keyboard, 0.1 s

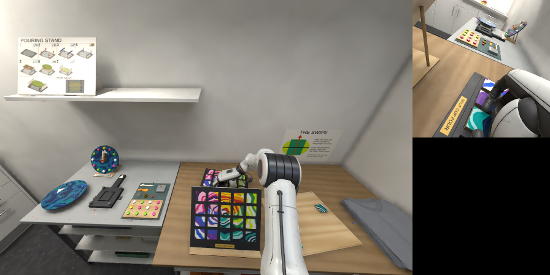R 110 769 595, -11 98 -17, -97 -7 21, 23, tips 24 37 155, 24 97 157, 9 64 89, -15 61 80, -32 60 72. Base. Camera 792, 0 50 87, 100 0 0

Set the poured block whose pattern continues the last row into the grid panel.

> thumb 0 -2 0 index -1 2 1
